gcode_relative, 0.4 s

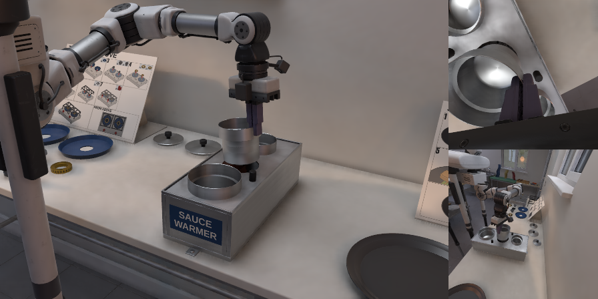R 554 -378 1082, -3 -12 -99, -25 -96 12, 3. Base. Camera -304 -757 1445, 81 43 -41, 48 -88 2

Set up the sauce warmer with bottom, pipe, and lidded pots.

G91 G1 X1.3 Y0.8 Z-12.7 A0.0 B0.0 C0.0 S0.0
